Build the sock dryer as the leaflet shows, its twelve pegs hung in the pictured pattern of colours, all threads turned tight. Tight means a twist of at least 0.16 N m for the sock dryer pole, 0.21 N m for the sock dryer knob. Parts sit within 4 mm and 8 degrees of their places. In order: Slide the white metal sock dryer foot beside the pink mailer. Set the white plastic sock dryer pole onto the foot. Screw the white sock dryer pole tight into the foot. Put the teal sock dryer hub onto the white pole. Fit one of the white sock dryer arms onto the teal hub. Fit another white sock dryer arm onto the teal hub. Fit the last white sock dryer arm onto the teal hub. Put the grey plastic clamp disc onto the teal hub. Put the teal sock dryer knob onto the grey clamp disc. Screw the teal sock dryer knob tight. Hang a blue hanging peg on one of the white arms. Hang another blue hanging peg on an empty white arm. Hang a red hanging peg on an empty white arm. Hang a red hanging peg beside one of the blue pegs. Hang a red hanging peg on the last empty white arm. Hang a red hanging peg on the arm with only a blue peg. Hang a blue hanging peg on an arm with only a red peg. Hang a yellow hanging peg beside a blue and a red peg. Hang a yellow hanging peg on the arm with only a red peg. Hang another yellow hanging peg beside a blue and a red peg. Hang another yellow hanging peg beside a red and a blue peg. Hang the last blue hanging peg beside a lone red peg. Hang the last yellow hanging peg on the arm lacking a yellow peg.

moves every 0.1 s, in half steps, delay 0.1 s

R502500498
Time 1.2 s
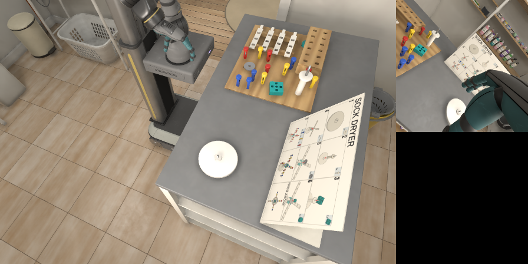C560 R475636403500600500592500460081t513490603i518589604m503590605e457612485

R502496498
R502484498e500484500
R502466500e500466500
R502448500e500450500
R500434500e502446496
R500436498e502446496
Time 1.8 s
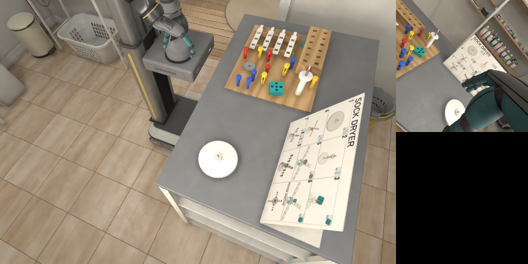C560 R475632403500600500592500460081t513490603i518589604m503590605e457608484

R500442498e500446498
R502446498e500446500
R502448500e500446500
R502446498e500446500
R502448498e500446500
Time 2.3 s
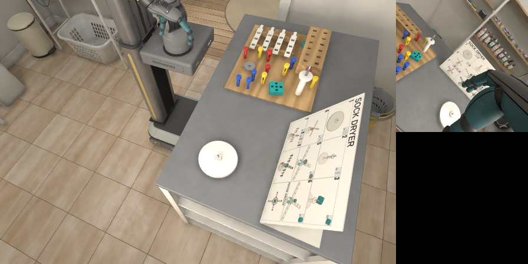C560 R475619403500600500592500460081t513490603i518589604m503590605e458597484

R502454498e498446504
R502470500e497458506
hold
hold
hold
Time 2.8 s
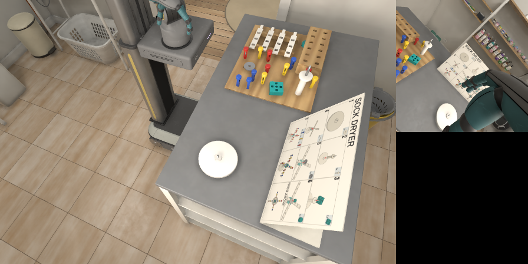C560 R475611403500600500592500460081t513490603i518589604m503590605e457587485

hold
B498496500
B495489500
R498500496 B492483500
B493486500
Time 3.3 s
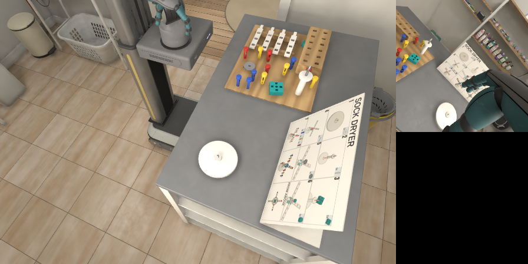C560 R473611401500600500592500460081t513490603i518589604m503590605e456587483

hold
hold
hold
hold
hold
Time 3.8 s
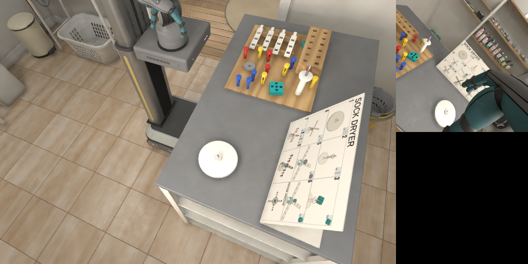C560 R470611399500600500592500460081t513490603i518589604m503590605e453587481

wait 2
Rt504502501i500502499
Rt528520501i501511495m500507499
Rt548546491i502519490m500518495
Rt545568474i504528480m500527490
Rt515576461m500526487
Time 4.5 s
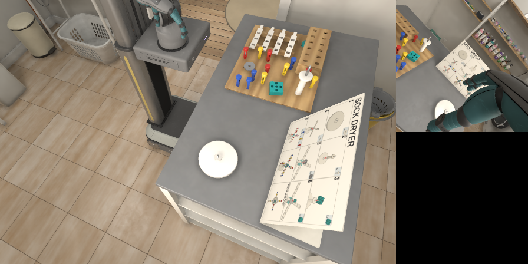C560 R470611399500600500592500460079t539506605i519598600m503597604e453587481

Rt491557467m500519488
Rt482532481m500510492
Rt492510494i501503497
Rt496503498i500488506m501493504
Rt500499501i498468509m501473511
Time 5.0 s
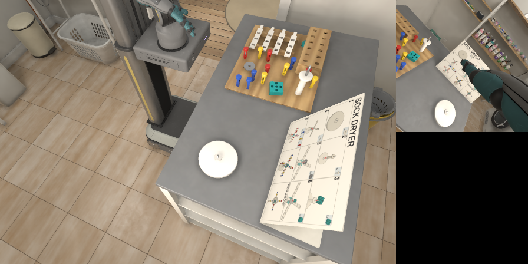C560 R470611399500600500592500460025t552583565i522616587m503625589e453587481

Rt501497502i498458503m501455508
Rt502497503i498467496m500456499
Rm500473495
Rt501499501i500493496
Ri500496497m500496498
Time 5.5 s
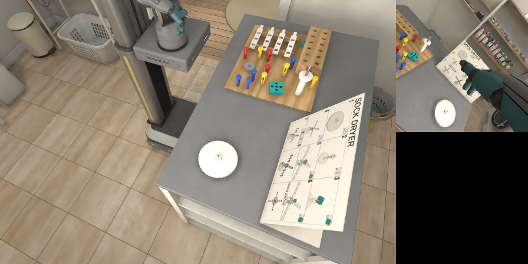C560 R470611399500600500592500460000t554581567i519571591m504574596e453587481

Rm500498498
R503510484500504500500
R508528459498512502500
R511548427496522502500
R515562403494530503500
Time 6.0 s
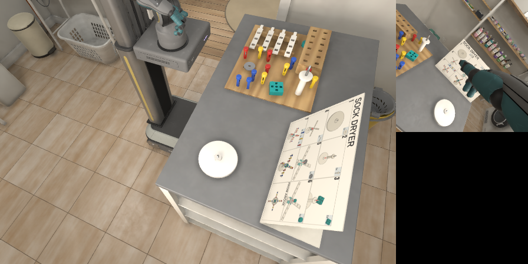C560 R470613397500600500591500458000t554581567i519567588m504571593e454587480

R516572391492534501500
R519576387490536501500
R519578385490538501500
R521578387490538501500
R522576394490536501500
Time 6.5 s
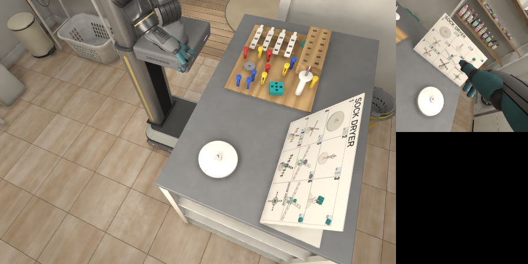C560 R474627376499600496579499438000t554581567i519567588m504571593e460589469

R521568408490534501500
R520564416490532501500
R522564418488534501500
R526572414488536499500
R531580410486540499500
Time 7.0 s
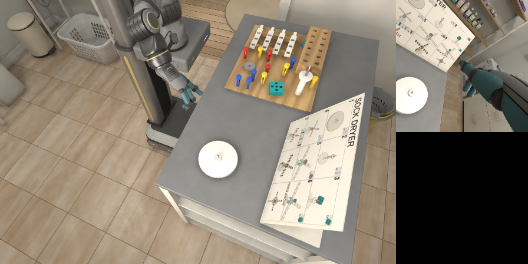C560 R477641356496599491561495421000t554581567i519567588m504571593e467594457

R532580415486540499500
R531574427488538499500
R530570437488538497500
R532572441486540497500
R535578445484542497500
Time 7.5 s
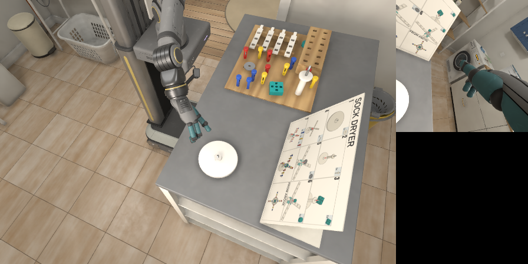C560 R483657340494599485538488408000t554581567i519567588m504571593e475602447

R537582449484542497500
R536582457484542495500
R535580467484542495500
R534578477485542493500
R536580485485542493500
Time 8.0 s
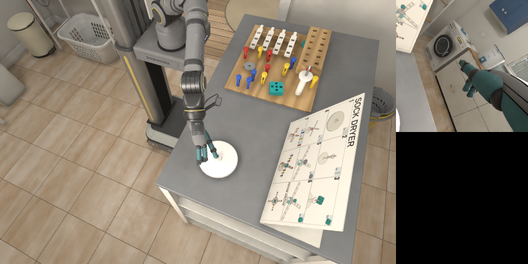C560 R489674330491597478508479403000t554581567i519567588m504571593e489616441

R533580493485542493500
R532580499485540493500
R530584505484538495500
R528596507487534493500
R521602508488528495500
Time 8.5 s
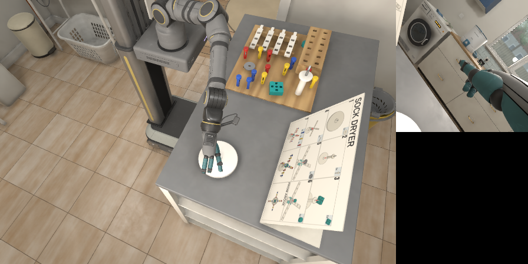C560 R496690328489595472478470407000t554581567i519567588m504571593e504637443

R514598505492518495500
R506574503
R502544502
hold
hold
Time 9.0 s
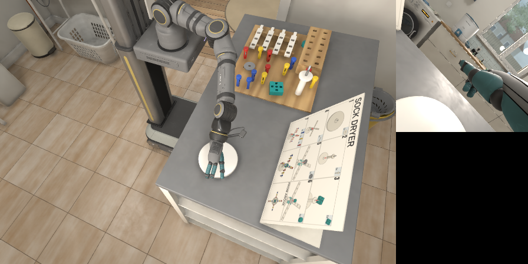C560 R498708329488594468466466413000t554581567i519567588m504571593e507654444

hold
hold
R494518499500504500500
R488538499500506500500
R488556499
R492558501500504500500
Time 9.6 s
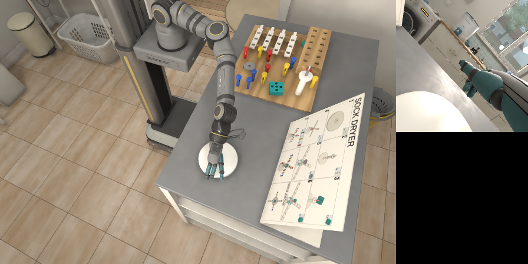C560 R498711329487594468464466413000t554581567i519567588m504571593e507657443

R501544512
R510524525
R516508540e529504537
R521502550
R528502563
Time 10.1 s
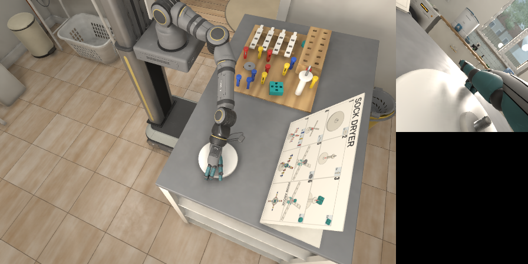C560 R498719331487594468463466414000t554581567i519570588m504571593e508662445

R535500580i499492499
R542500592i499488498m500494499
R543500594i499487497m500493499
R544500592i499486497m500493499
R544500592i499486496m500493499
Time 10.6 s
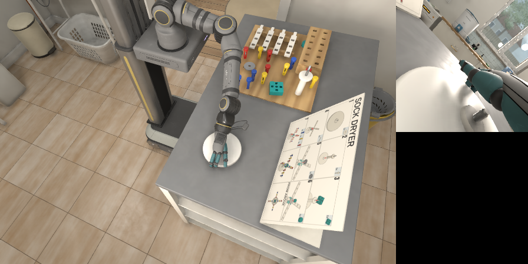C560 R503719345487594469463466414000t554581567i520575589m504574594e516659459

R544500592i500486496
R544502592i500487496m500495499
R542502592i500488496
R540500590i499488496
R533498573
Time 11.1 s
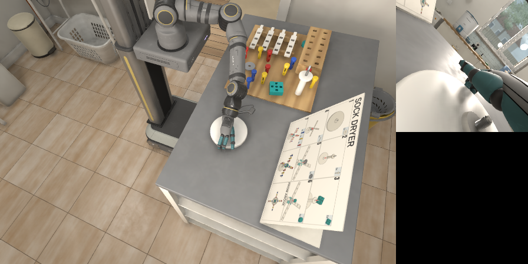C560 R511719363487594469462466414000t554581567i520569588m504569593e521659476

R523492552m501499499
R510476521502500500500m501500500
R502454500504500498500i499492497e502466500
R500422498508500497500m500503501
R502396504513500495500i500498499
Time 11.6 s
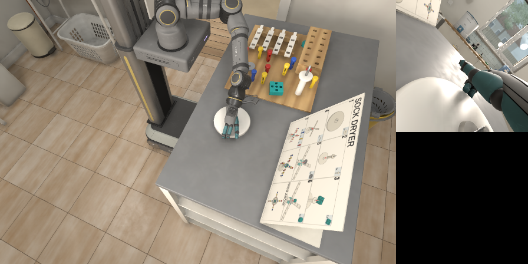C560 R515716371487594470462467413000t554581567i519562587m505568593e522656484

R503378510517500494500i501506502
R505368513519500494500i501508503
R505370515519500494500i500507502
R505380513517500494500i500504501
R503398510515500493500e478436500
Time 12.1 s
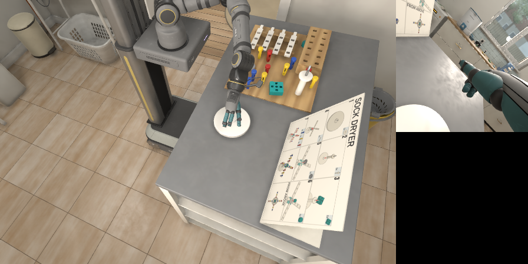C560 R516692374491598480461478410000t554581567i519566588m504570593e520636484

R501420508511500495500
R502450504
R500474502
R500492500502500500500
hold
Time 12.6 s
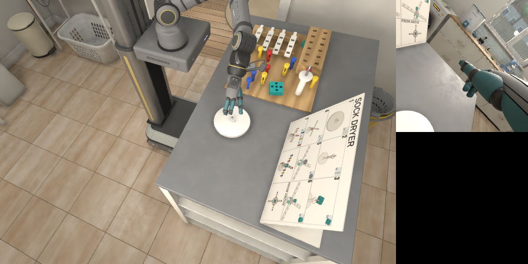C560 R517677376494599487461486409000t554581567i519567588m504570593e517627484

hold
hold
Rt502498501i500501502
Rt510483511i499505510m500503503
Rt506456527i499513516m499507507
Rt484433535i499516513m499512509
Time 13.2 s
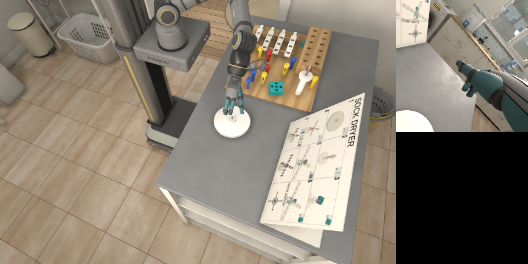C560 R517677376494599487461486409000t560573573i519571595m504572595e517627484

Rt452426527i499512507m499516509
Rt457447512
Rt469470500i499504500
Rt488487497i500502499
Rt493494498
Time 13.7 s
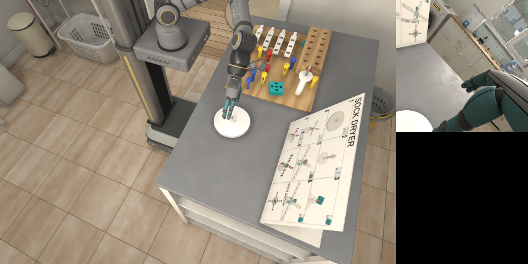C560 R517677376494599487461486409081t518493604i518588605m503590606e517627484

hold
Rt498499500e488476495
Re475450488
Re463432482
Re458432478
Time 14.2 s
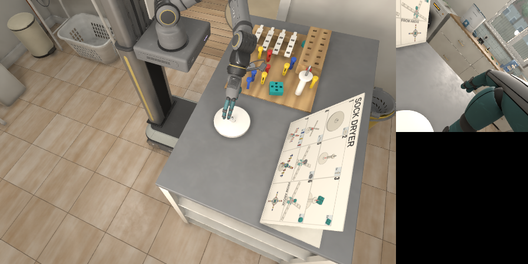C560 R516677376494599487461486409081t513489603i518585605m503590606e515624483

Re456436476
Re454442472
Re453446469
Re453450467
Re457460470
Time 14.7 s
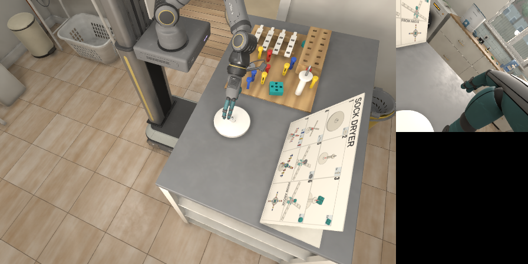C560 R517677376494599487461486409081t513489603i518585605m503590606e506610478

R500498498
hold
hold
hold
R515488507502496500500
R533478517502488500500t500504501i500499500m500497500
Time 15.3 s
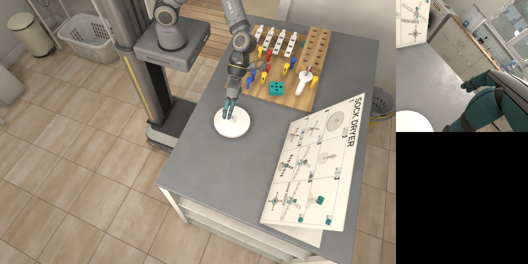C560 R517677376494599487461486409081t513489603i518585605m503590606e501605475

R565478534504476500500t500506502i500497500m500492500
R590490549506466503500i500498500m500490500
R609502558508458503500t500504501i500501499m500496500
R617508563508454503500t500504500m500496500
R619508563508454501500i500503498
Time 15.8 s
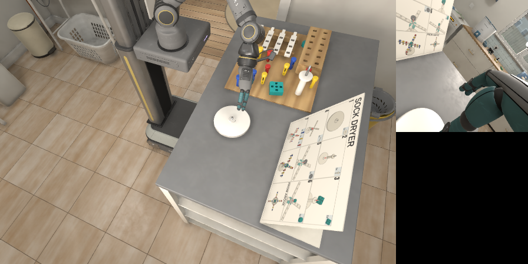C560 R530674383495599489477488403072t513495605i517579607m503581606e499603478

R616508565508454501500t500503500i500508498
R619506563508454501500t500501500i500506499
R617508563508454501500t500513501i500496501m500495500
R619508563508454499500t500501500i500499500m500499500
R617508563508454499500t500499499i500499499
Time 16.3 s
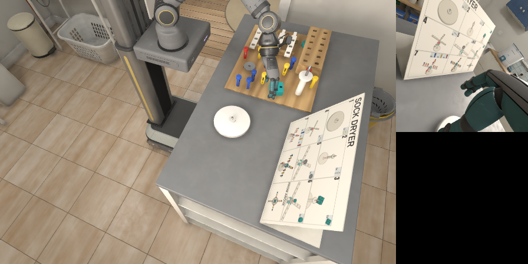C560 R554676396497600493510494401067t513501605i517583606m503578606e500604479

R617508563508454499500i500502499m500502500
R617506563506454499500i500503498
R617508563506454499500
R613508561506456497500
R592514549506464497500
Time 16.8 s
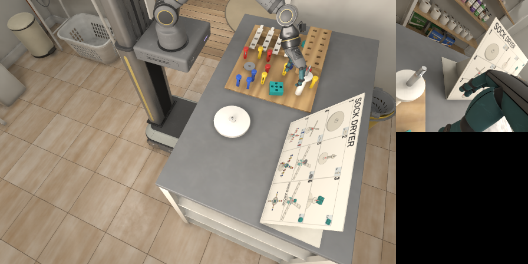C560 R579678410498600497542498409066t513500604i517579607m503578606e505609477

R567518534504472496500t500511501i500501500m500497500
R536516519t501523500i500494501m500493499
Rt500499500i501504498m500501500
R504502502
R500500500i500505498
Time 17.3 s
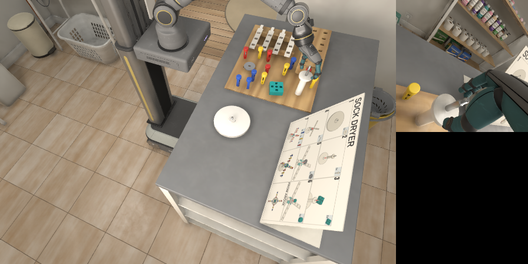C560 R592681417500600500558500418049t513514605i517576608m504574605e508614474

Ri500499499
hold
R500506498
R502520498t500499500
R504532498t500505500i500495500m500495500
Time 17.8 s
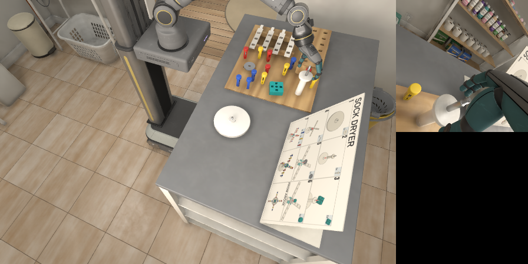C560 R592681418500600500558500418065t513501605i518579605m503579606e508614474

R502536498t500511500i500489500m500489500
R500530498t500511500i500488500m500488500
Rt500511500i500488500m500488500
Rt500501500i500495500m500487499
Rt500503500i500498500m500500499
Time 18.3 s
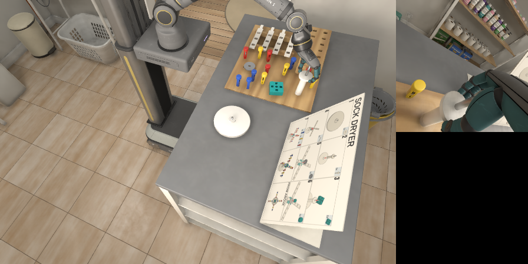C560 R593687417500600500558500418046t513509605i518568605m503567606e510616474

Rt500511499i500496499m500500499
Rt501519498i500493499m500500499
R500504500t501518498i500491499m500496499
Rt501518498i499488499m500493499
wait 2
R498478500
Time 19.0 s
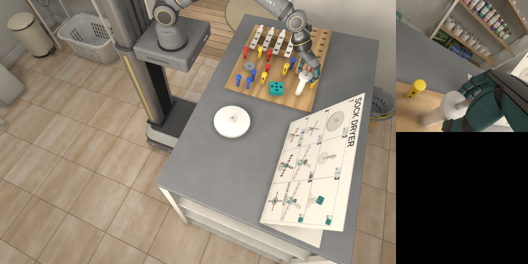C560 R593687417500600500558500418045t512510605i517568605m503567605e510617474

R498448500
R498410498
R492390495500498500500
R461408482500492500500
R425440467500486500500
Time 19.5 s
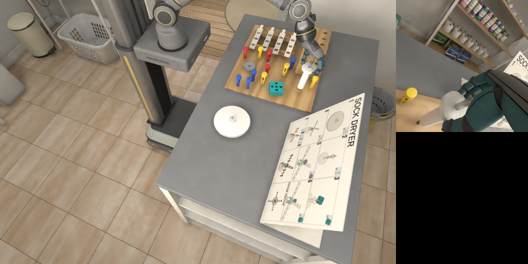C560 R592673417500600500558500419045t512510605i517567605m503567605e507613474

R394476452500482500500
R380496447500480500500
R377508446500478502500
R375510446502478502500
R375510446502478502500
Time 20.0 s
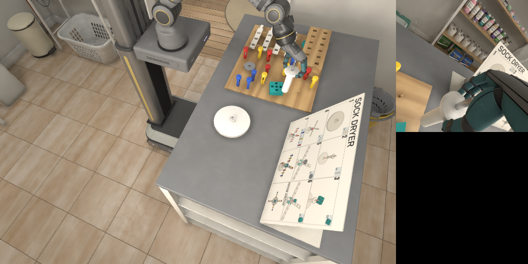C560 R571669408500600500569499427045t512510605i517567605m503567605e493600471

R375510444500478500500
R377510446500478500500
R377512446500478500500
R375512446500478502500
R375512444500476502500
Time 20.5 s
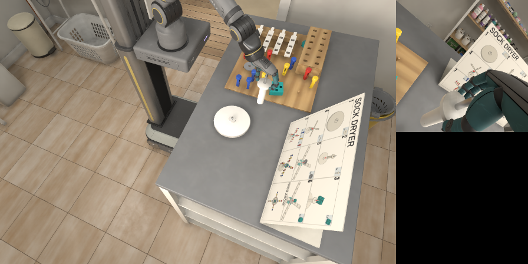C560 R545672397500600500579500439045t512510605i517567605m503567605e477594464

R377510444500476502500
R382512447500478500500
R407520459500482500500
R436526472
R467522485
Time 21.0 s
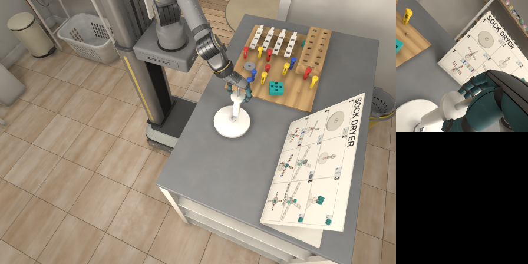C560 R522675386500600500587499451045t512510605i517567606m503567605e466593459

hold
R496504498
hold
hold
R502506500502498500500
R504510498504498500500
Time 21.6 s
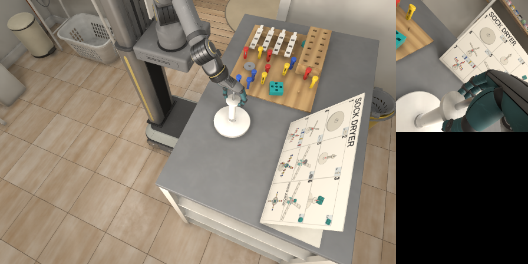C560 R519677385500600500588500452045t512510605i517567605m503567605e465594457

R504514498
R504514498
R502510500
hold
hold
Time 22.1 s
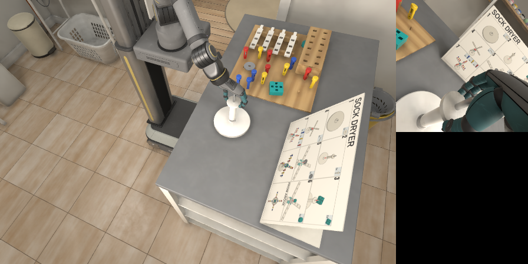C560 R520680385500600501588501453045t512510605i517567606m503567605e466595455

hold
R500504500
R500508500500504500500
R500508500498516500500
R500504500496534500500
R500504500498560502500
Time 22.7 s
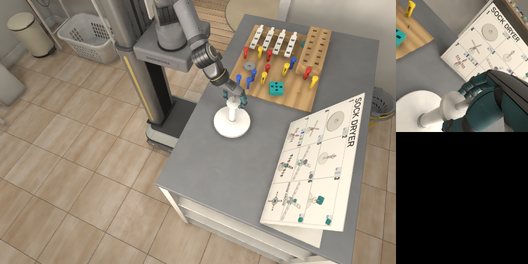C560 R520681385500600501586500449045t512510605i517567605m503567605e466595455

R500504500500580502500
R502504500500588502500
R502504502500588500500
R502504502500586500500e575506553
R502504502500594500500
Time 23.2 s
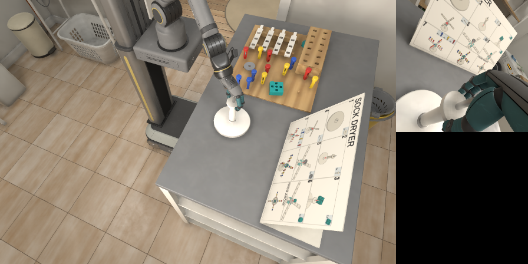C560 R520681385500600501547501412045t512510605i517567605m503567605e473593464

R502504500498602500500
R502502500498612502500
R502502500498618502500
R502500500498624502500
R502502500498626502500t503517497i500488498
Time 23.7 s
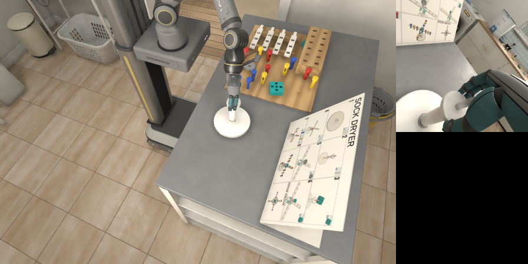C560 R519681385501600501474501403045t512510605i517568605m503567605e494599475

R502502500500626502500
R502502500500626502500
R504502502500612502500
R504502502500592502500t503516498i499489499m501494499
R502502502500560500500t501507500i500495500m500497500
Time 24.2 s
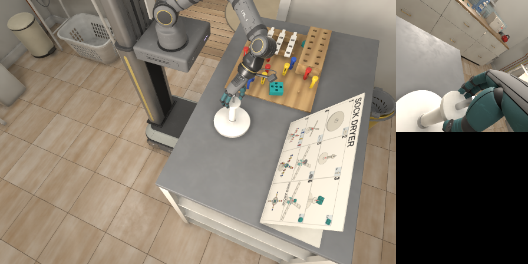C560 R519681385500600500410500456044t512510604i518568605m503567605e510617470

R502504500502530500500t500499500i500499500m500499500
R500504500502494500500t500498500i500501500m500501500
R502504500502464500500t500498500i500501500m500501500
R502502500500428500500t500498500i500502500m500502500
R500498498500400500500t500496500i500503500m500504500
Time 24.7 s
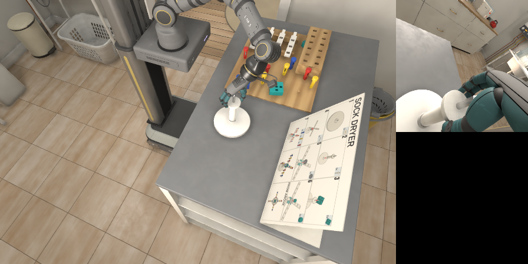C560 R519682385500600500407500463049t512508604i518570605m503569606e511621466

R500498500500378500500t500494500i500507500m500508500
R500498500500368500500t501495500i500505500m500507499
R500500502500364500500m500504500
R500502502500364500500t501499500m501500500
R498502502500372500500m500499500
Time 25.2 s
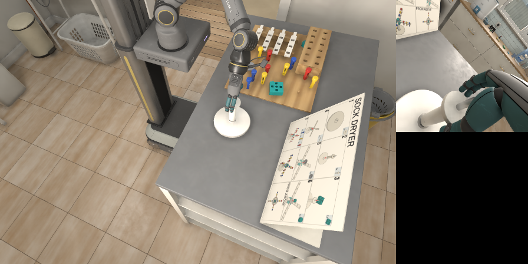C560 R520682385500600501468501405062t512502604i518576606m503577605e501605476

R500500500498386498500m500499500
R500496498498398498500
R500494498498406498500e399476442
R498492496498410500500
R498492496498410498500
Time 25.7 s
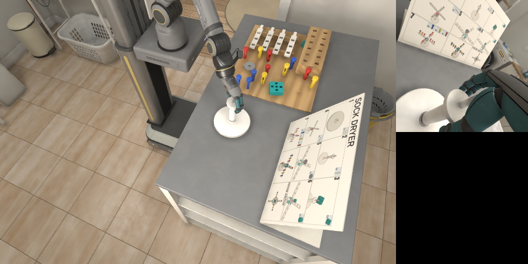C560 R519683385499600501545501410061t513502604i518576605m503576605e477593467

R500494496500400498500
R502494496502386496500t500501500m500499500
R502494496502372496500t500505500i500496500m500495500e465536420
R502496496502366496500
R500498498500378496500t500505500i500496500m500495500
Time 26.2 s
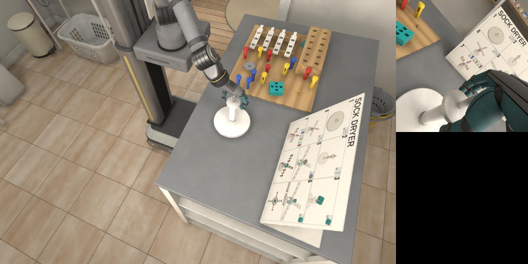C560 R519682385498600500594502467057t513504604i518574605m503574605e465595454

R500500498502400496500t500505500i500496500m500495500
R498498500502434498500t500505500i500496500m500495500
Rt499500500i500496500m500495500
Rt499499500i500495500m500499500
R500500500t500505500i500497500m500498499
